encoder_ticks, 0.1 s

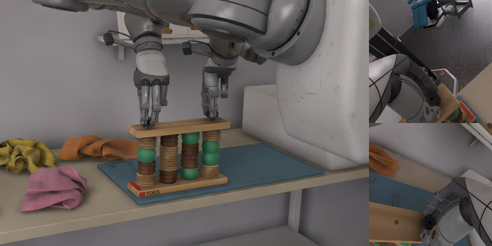R joints 87 36 -95 122 53 -95 133, 578 -24 985, 0 -1 -100, 91 -41 0, 26, tips 15 29 134, 26 70 135, 7 72 135, -11 47 60. L joints 85 40 -82 88 122 -102 -125, 578 142 986, 1 1 -100, 98 -18 1, 26, tips 15 -29 134, 26 -71 136, 7 -72 135, -12 -47 60. Torso joints 763. Base. Camera -527 632 1288, 86 -45 -25, -46 -89 3
3044,2453,972,3441,2646,964,3559,26,15,29,134,26,70,135,7,72,135,-11,47,60,3017,2502,1113,3047,3434,884,624,26,15,-29,134,26,-71,136,7,-72,135,-12,-47,60,763,0,0,2048

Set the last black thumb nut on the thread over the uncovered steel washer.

3038,2546,927,3488,2509,1187,3294,30,15,27,134,26,73,135,7,75,135,-11,46,61,2998,2562,1127,3050,3505,1012,828,30,14,-26,134,26,-75,136,7,-74,135,-12,-47,60,763,0,0,2048
